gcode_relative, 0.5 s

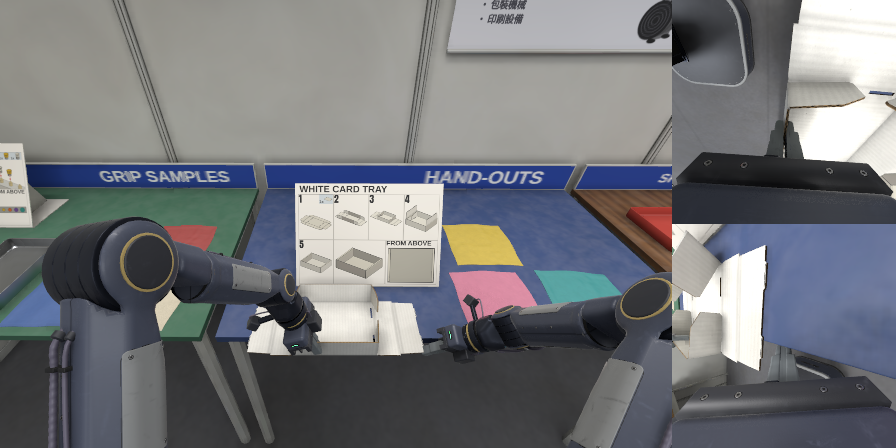R 496 -231 776, 20 64 -74, 17 -77 -61, 0. L 470 45 834, 0 -34 -94, 100 0 0, 2. Base. Camera 60 -1 1511, 80 0 -61, 0 -100 0

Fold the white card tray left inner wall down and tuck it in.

T1 G91 G1 X-0.1 Y11.1 Z-5.6 A0.2 B0.0 C0.0 S0.0
T2 G91 G1 X0.0 Y0.0 Z0.0 A0.0 B0.0 C0.0 S0.0
